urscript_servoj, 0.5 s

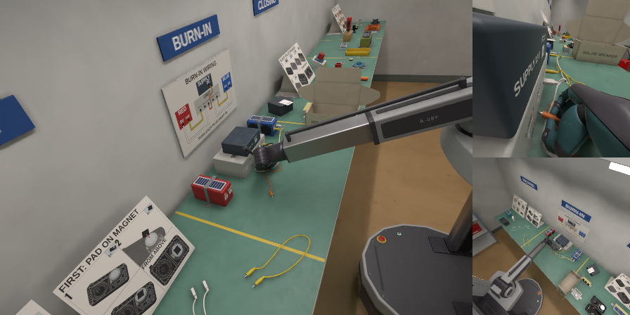R joints -4 72 278 -48 -75 146, 819 -106 -2, 45 -23 -86, -46 -89 0, 0, tips 17 37 104, 20 57 104, 7 33 78, -8 29 71, -16 30 61. Torso joints 702. Base. Camera 565 873 785, 29 -76 -58, -96 -25 -15
servoj([-0.0617, 1.2504, 0.278, -0.8446, -1.3085, 2.5454])
rq_move(255)
set_thumb([0.017, 0.037, 0.104])
set_index([0.020, 0.057, 0.104])
set_middle([0.007, 0.033, 0.078])
set_ring([-0.008, 0.029, 0.071])
set_little([-0.016, 0.030, 0.061])
set_torso([0.702])
set_base([0.000, 0.000, 0.0000])

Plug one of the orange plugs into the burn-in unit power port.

servoj([-0.0649, 1.2673, 0.261, -0.8409, -1.3219, 2.5343])
set_thumb([0.019, 0.053, 0.094])
set_index([0.023, 0.042, 0.093])
set_middle([0.007, 0.031, 0.072])
set_ring([-0.008, 0.029, 0.065])
set_little([-0.016, 0.031, 0.057])
